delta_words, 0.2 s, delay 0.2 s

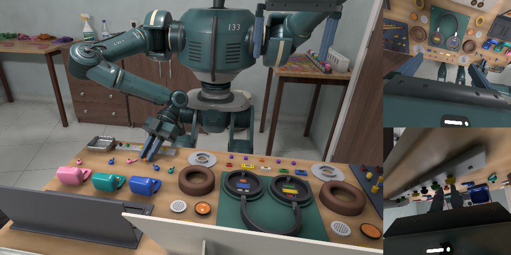R -136 453 661, -44 65 -62, 82 0 -58, 18. L 188 100 499, 0 100 0, -99 0 17, 110. Base. Camera 1268, 0 47 88, 100 -1 0

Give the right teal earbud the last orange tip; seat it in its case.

R right 2 up 1 away 2 tipaway 0 open 9 L right 0
